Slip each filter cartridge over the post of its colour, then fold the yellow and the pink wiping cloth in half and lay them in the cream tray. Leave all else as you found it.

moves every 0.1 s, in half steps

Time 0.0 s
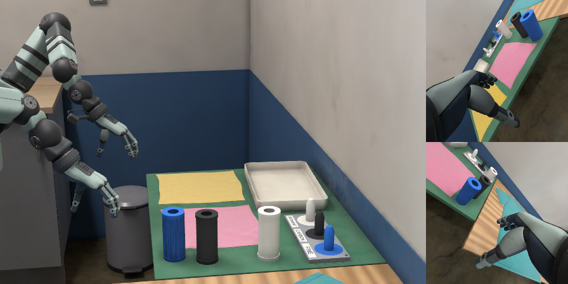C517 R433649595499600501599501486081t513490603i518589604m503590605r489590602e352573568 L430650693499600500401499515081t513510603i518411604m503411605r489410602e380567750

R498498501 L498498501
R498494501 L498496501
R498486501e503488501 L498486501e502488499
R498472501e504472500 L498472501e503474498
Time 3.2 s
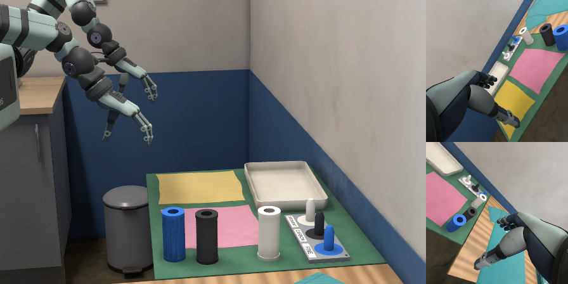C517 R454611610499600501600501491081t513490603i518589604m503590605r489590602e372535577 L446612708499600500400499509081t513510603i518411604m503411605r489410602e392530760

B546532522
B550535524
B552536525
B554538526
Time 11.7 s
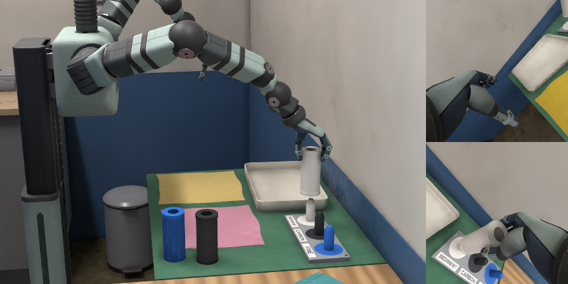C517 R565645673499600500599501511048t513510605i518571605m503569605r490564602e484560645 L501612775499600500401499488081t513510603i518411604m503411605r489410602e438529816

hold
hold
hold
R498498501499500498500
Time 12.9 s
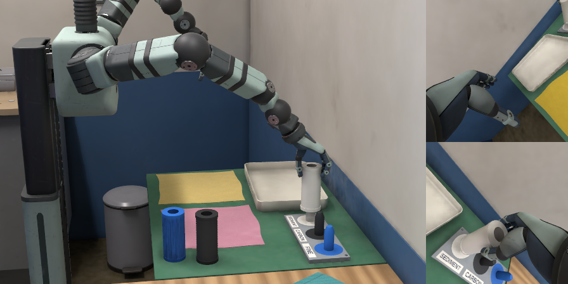C517 R565657672500600500599500511048t513510605i518571605m503569605r490564602e487569646 L501612774499600500401499488081t513510603i518411604m503411605r489410602e438529816

R497540499
R496534500
R498524501
R498510501
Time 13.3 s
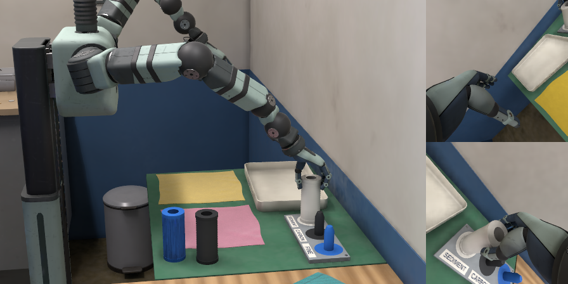C517 R565665672500600500599500511048t513510605i518571605m503569605r490564602e488574647 L501612774499600500401499488081t513510603i518411604m503411605r489410602e438529816

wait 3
Rt501509500i499494500m501497500
Rt501500500i500500501m500499500
Rt500499500i500501500m500501500r500501500
hold
Rt500499500i500501500m500501500r500502500
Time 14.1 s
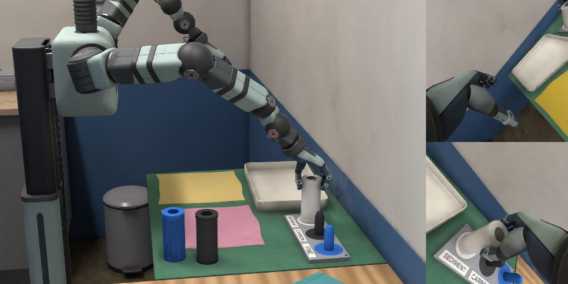C517 R565665672500600500599500511052t513508605i518573605m503571605r490565602e488574647 L501612774499600500401499488081t513510603i518411604m503411605r489410602e438529816

Ri500501500m500501500r500502500
Rt500495500i500505500m500505500r500506500
Rt500492500i500507500m500508500r500512500
Rt500490500i500510500m500510500r500515500
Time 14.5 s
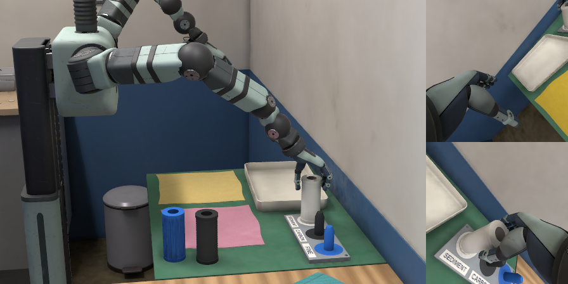C517 R565666672500600500599500511063t513502605i518579606m503577606r490574602e488574647 L501612774499600500401499488081t513510603i518411604m503411605r489410602e438529816

Rt500489499i500510499m500511499r500515500
Rt500489499i500509499m500511500r500512500
hold
Rr500505500
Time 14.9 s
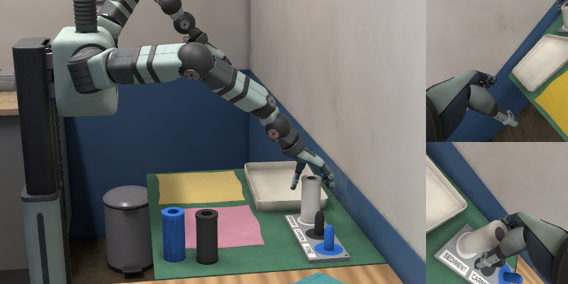C517 R565666672500600500599500511081t512490603i518588605m503589606r490588603e488574647 L501612774499600500401499488081t513510603i518411604m503411605r489410602e438529816

hold
hold
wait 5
R497480499
R497450499
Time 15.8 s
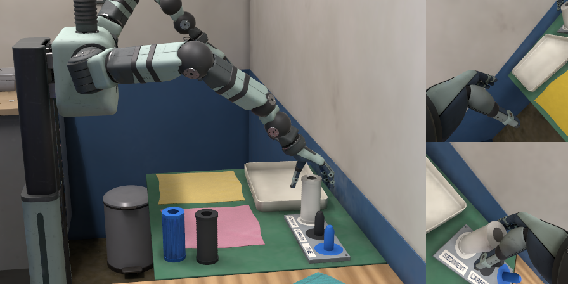C517 R565663672500600500599500511081t512489603i518588605m503589606r490591603e488573647 L501612774499600500401499488081t513510603i518411604m503411605r489410602e438529816

R491426496500498500500
R477414488
R456428472500494500500
R431460451500490500500e448466428
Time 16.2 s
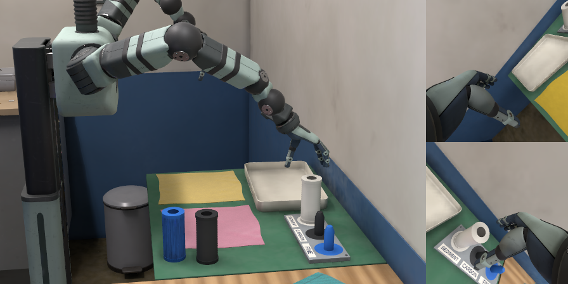C517 R559647667501600500599499515081t512489603i518588605m503589606r490591603e482561640 L501612775499600500401499488081t513510603i518411604m503411605r489410602e438529816

R417490439500488500500e441488416
R414500436501488502500e436496419
R413500439499488503500e429500423
R413500439498488501500
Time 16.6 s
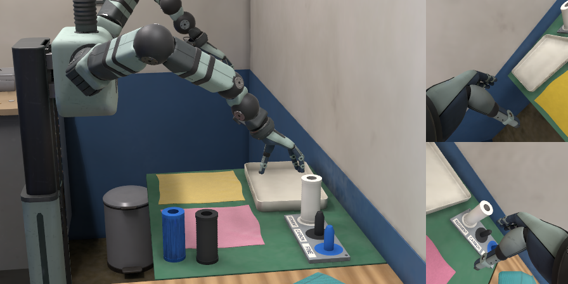C517 R540647653500600500597500524081t512489603i518588605m503589606r490591603e466559621 L501612774499600500401499488081t513510603i518411604m503411605r489410602e438529816

R413498439500488500500
R411498440501488502500
R423500449499490503500e411548440
R445500464498492501500e432560456
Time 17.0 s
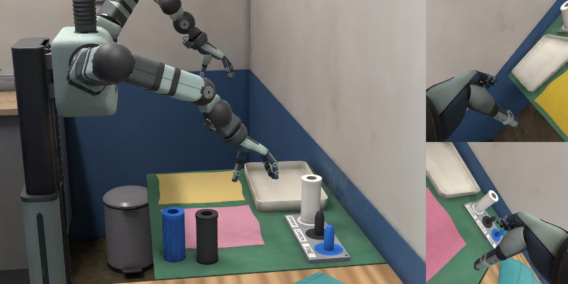C517 R523647642501600501595499532081t512489603i518588605m503589606r490591603e446567606 L501612774499600500401499488081t513510603i518411604m503411605r489410602e438529816

R461500471e442570466
R466500476498498501500e449610474
R465500483499494503500e455638486
R459498480501492502500
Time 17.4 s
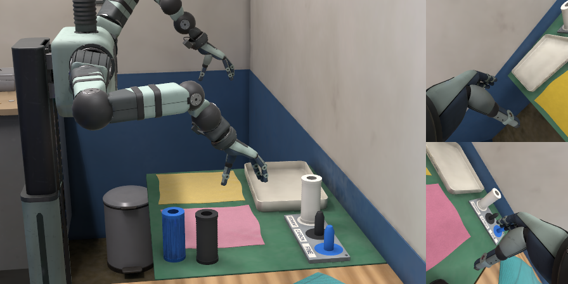C517 R517647637501600501593499536081t512489603i518588605m503589606r490591603e434591600 L501612774499600500401499488081t513510603i518411604m503411605r489410602e438529816

R442500462499492503500
R429500451498492501500e441568510
R419500447498490501500e430536505
R415504442498488501500e424514504
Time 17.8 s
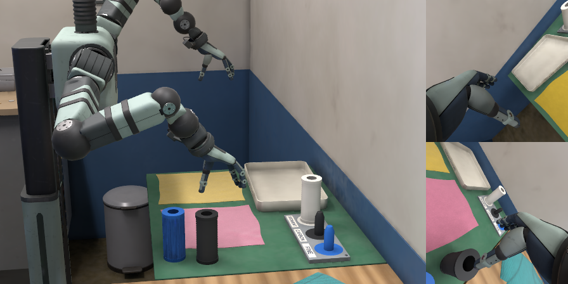C517 R502648627501600501590499543081t512489603i518588605m503589606r490591603e421609602 L501612774499600500401499488081t513510603i518411604m503411605r489410602e438529816

R436522456e435498502
R465542474499498503500e456488500
R487534489e480488497
R496514497e492492498
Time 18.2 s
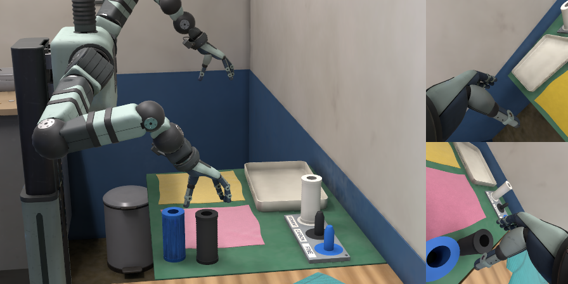C517 R495654621500600501589500545081t512489603i518588605m503589606r490591603e410609603 L501612774499600500401499488081t513510603i518411604m503411605r489410602e438529816

Re500500500
R497496502
hold
Rt500505501i500499500m500499499r500498500
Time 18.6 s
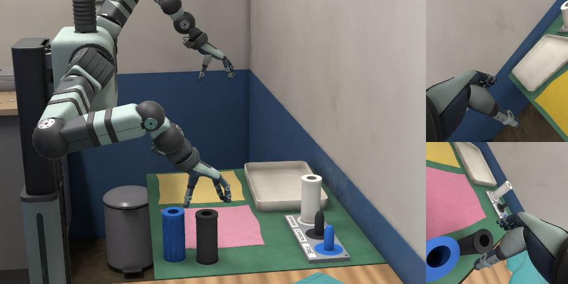C517 R495654621500600500589500545081t512490603i518587605m503589606r490591603e410609603 L501612774499600500401499488081t513510603i518411604m503411605r489410602e438529816

R500512500t500509502i500495501m500496500r500495500
R501528497t500509501i500496500m500495500
R499538498i500499499m500495500r500496500
R497542499t500504500i500502499m500495500r500496500
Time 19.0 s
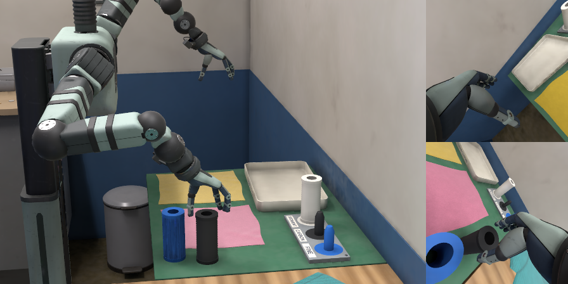C517 R495661621500600500589500545070t513499605i518580607m503584605r490585603e410609603 L501612774499600500401499488081t513510603i518411604m503411605r489410602e438529816

R498540501t500504500m500495500
R498538501t500504500i500505498m500495500r500496500
R499524503499498498500t500504500i500508498m500495500r500496500
Rt500504500m500495500
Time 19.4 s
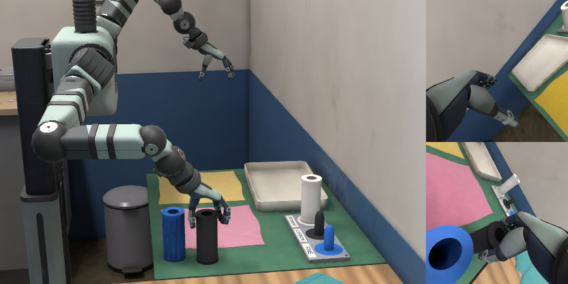C517 R495668621500600500589500545065t513504605i518583606m503578605r490580603e409611604 L501612774499600500401499488081t513510603i518411604m503411605r489410602e438529816

Rt500504500m500495500r500496500
Rt500504500m500495500r500496500
R497498502t500504500m500495500r500496500
Rt500504500m500495500r500496500
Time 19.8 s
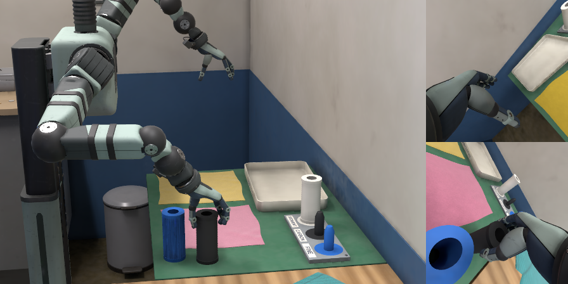C517 R495668621500600500589500545060t513507605i518587605m503572605r490575603e409611604 L501612774499600500401499488081t513510603i518411604m503411605r489410602e438529816

Rm500495500r500496500
Rt500503500i500498501m500499500r500499500
Rt501510500i500494502m500498500
Rt501517498i500491502m501496499
Ri500492502m501495499
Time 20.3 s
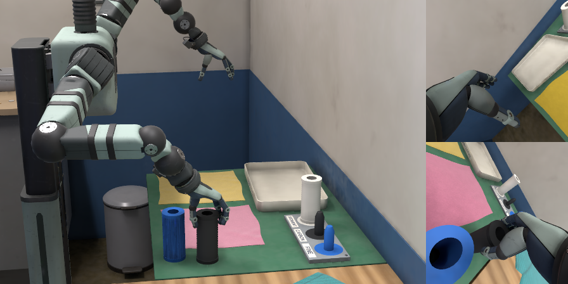C517 R495668621500600500589500545053t513511605i518580607m503573605r490574603e409611604 L501612774499600500401499488081t513510603i518411604m503411605r489410602e438529816

Rt500515498i500493501m501491499r500499500
R498496501m500489499r500498500
R498474501
R499446503t501516497i500498500m500489498
